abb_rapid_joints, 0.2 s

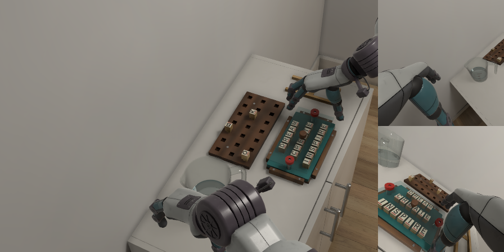R joints 128 49 -92 135 52 -75 75, 619 -50 70, 4 3 -100, 96 29 5, 119, tips 21 -15 152, 34 130 153, 9 130 155. L joints 89 109 -30 115 101 -71 16, 537 570 307, 0 1 -100, -100 0 0, 119, tips 22 14 152, 30 -130 154, 6 -130 154. Torso joints 279. Camera 138 923 1242, 48 -45 -75, -76 -64 -9
T_ROB_R: MoveAbsJ [128.3,49.0,-92.3,135.3,52.4,-75.0,75.4], vmax, fine, tool0;
T_ROB_R: g_MoveTo 119.0;
T_ROB_R: Set_thumb [21.3,-14.5,151.6];
T_ROB_R: Set_index [33.8,129.9,153.4];
T_ROB_R: Set_middle [8.9,130.1,154.8];
T_ROB_L: MoveAbsJ [89.3,108.9,-30.4,115.4,101.1,-70.6,15.6], vmax, fine, tool0;
T_ROB_L: g_MoveTo 119.0;
T_ROB_L: Set_thumb [21.5,13.7,151.9];
T_ROB_L: Set_index [29.9,-129.7,153.6];
T_ROB_L: Set_middle [5.8,-130.2,154.5];
Set_torso [278.5];

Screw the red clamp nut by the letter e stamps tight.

T_ROB_R: Set_thumb [21.5,-13.1,152.4];
T_ROB_R: Set_index [33.8,127.5,153.9];
T_ROB_R: Set_middle [8.9,129.8,154.3];
